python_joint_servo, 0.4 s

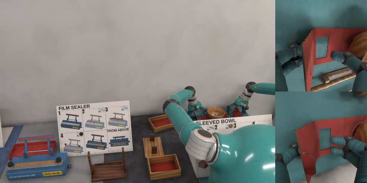R joints 102 48 -104 56 -47 60 103, 622 -183 18, -2 34 -94, -2 94 34, 34, tips 0 -26 130, 12 25 131, -12 25 130. L joints 95 36 -81 55 -72 65 -56, 619 56 19, 0 -35 -94, 2 -94 35, 34, tips 0 26 129, 12 -25 130, -12 -25 131. Torso joints 442. Base. Camera -650 520 1094, 84 -4 -55, -6 -100 -3
right.servo_j([1.773, 0.832, -1.817, 0.971, -0.821, 1.048, 1.804])
right.gripper.move(0.034)
right.move_thumb(0.000, -0.026, 0.130)
right.move_index(0.012, 0.025, 0.131)
right.move_middle(-0.012, 0.025, 0.130)
left.servo_j([1.663, 0.626, -1.422, 0.961, -1.251, 1.129, -0.969])
left.gripper.move(0.034)
left.move_thumb(0.000, 0.026, 0.129)
left.move_index(0.012, -0.025, 0.130)
left.move_middle(-0.012, -0.025, 0.131)
torso.move(0.442)
base.move(0.000, 0.000, 0.000)

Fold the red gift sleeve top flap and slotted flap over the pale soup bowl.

right.servo_j([1.790, 0.833, -1.819, 0.988, -0.826, 1.048, 1.826])
right.move_thumb(0.000, -0.026, 0.129)
right.move_middle(-0.012, 0.025, 0.131)
left.servo_j([1.674, 0.615, -1.420, 0.957, -1.251, 1.135, -0.957])
